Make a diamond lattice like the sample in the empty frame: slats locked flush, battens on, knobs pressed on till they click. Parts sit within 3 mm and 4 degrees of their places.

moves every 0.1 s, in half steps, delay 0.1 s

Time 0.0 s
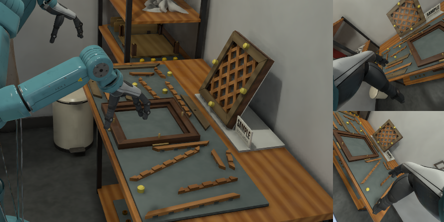C529 R488672545500600500577500564096t515488623i521606624m504606625e409648503 L423670684500600500423500436096t515512623i521394624m504394625e356676672

hold
B503497496
B512491486
B524481474
B534473462
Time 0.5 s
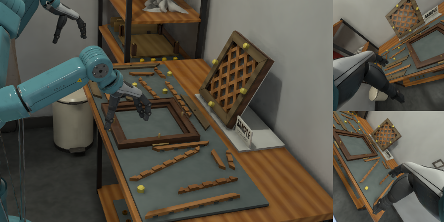C529 R490672541500600500579500562096t515488623i521606624m504606625e410648503 L429670682500600500421500439096t515512623i521394624m504394625e360676672

B541466454
B544463450
B544463449
B541467453
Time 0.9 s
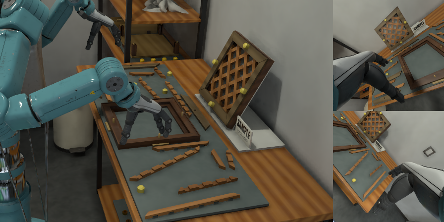C529 R504672522500600500587500550096t515488623i521606624m504606625e417648496 L463670671500600500413500450096t515512623i521394624m504394625e391676670

B535472461
B525479471
B514489483
hold
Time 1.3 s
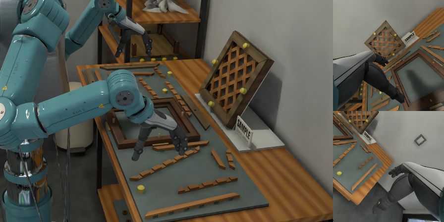C529 R512673506500600500592500540096t515488623i521606624m504606625e423648489 L488671658499600500408500460096t515512623i521394624m504394625e418676665

hold
hold
hold
hold
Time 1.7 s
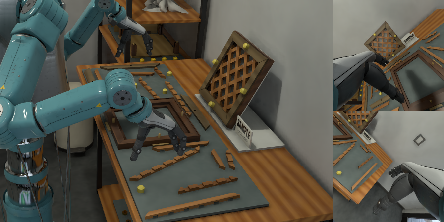C529 R511672506500600500592500540096t515488623i521606624m504606625e423648489 L487670658500600500408500460096t515512623i521394624m504394625e420676665

hold
hold
R500502500 L500502500
R500510500e501512503 L500510500e499512493
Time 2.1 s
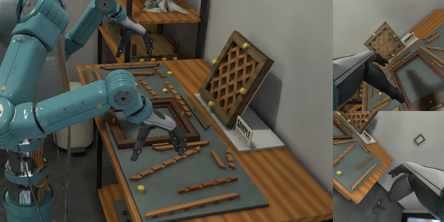C529 R511672506500600500592500540096t515488623i521606624m504606625e423648489 L488670658500600500408500460096t515512623i521394624m504394625e420676665

R500522500e502528505 L500522500e501524489
R500534500e504540506 L500534500e503536488
R502542501e504546506 L502544501e501544489
R502552501e502550510 L500554500e496550489
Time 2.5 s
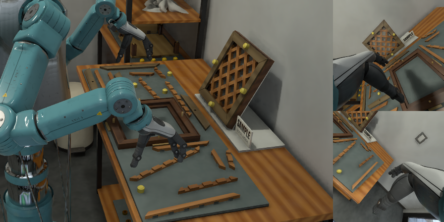C529 R511678506500600500592500540096t515488623i521606624m504606625e424653490 L488676658500600500408500460096t515512623i521394624m504394625e420680663

R500554500e500550509 L500554500e494550488
R500550500e500548509 L500550500e497548488
R500544500e501544507 L501546498e502546487
R500544500499500502500e502544505 L500546500499500502500e503546488
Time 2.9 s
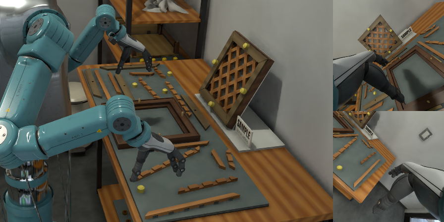C529 R511689506500600500592500540096t515488623i521606624m504606625e423664492 L488687658500600500408500460096t515512623i521394624m504394625e419691661

R500544500e502544505 L502548501e503546493
R500544500e501544507 L504550502499500502500e504546497
R500544500e501544507 L504554502498500504500e503546499
R500542500e501542507 L504556502498500504500e503546499
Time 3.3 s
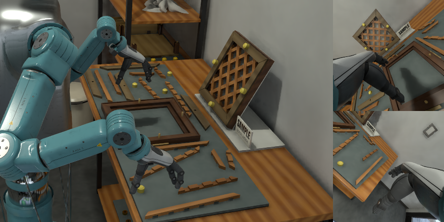C529 R511699506499600500592501540096t515488623i521606624m504606625e424673493 L488698658498600499408498461096t515512623i521394624m504394625e419701659

R500540500e501542507 L504556502498500504500e504546502
R500540500e501540507 L504552502498500504500e506546501
R500542500e499540506 L504554502498500504500e506546501
R500544500e498542508 L504558502498500504500e504548502
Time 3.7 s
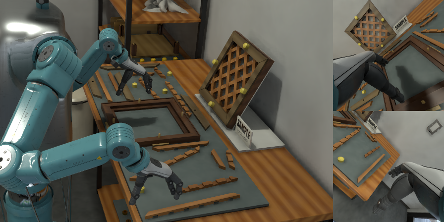C529 R511707506499600499592501540096t515488623i521606624m504606625e424682494 L489710659496600498408495461096t515512623i521394624m504394625e420711660

R500544500e499544511 L504560502499500506500e502548501
R500542500e499542511 L504558502497500505500e502544501
R500536500e498536508 L502548501498500504500e506542501
R500524500501500498500e500532504 L502534501e513540500
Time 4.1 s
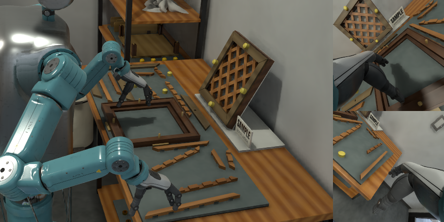C529 R511717506499600500592501540096t515488623i521606624m504606625e424691496 L489722659492600496408491461096t515512623i521394624m504394625e420721660

R498512499e499518502 L502518501499500502500e512524499
Re499506502 L500506500
hold
hold
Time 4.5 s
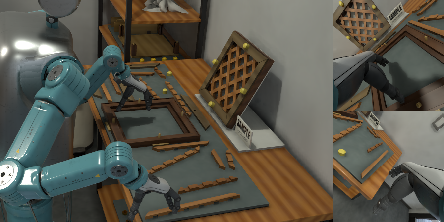C529 R511719506500600500592500540096t515488623i521606624m504606625e424695497 L490725659491600496409490461096t515512623i521394624m504394625e422727660

hold
R505500504 L502500501501500498500
R523502531 L505492507503500495500e502500514
R543506558t500502501i500498501m500497500 L511488514504500491500t500498501i500502501m500503500e506500529
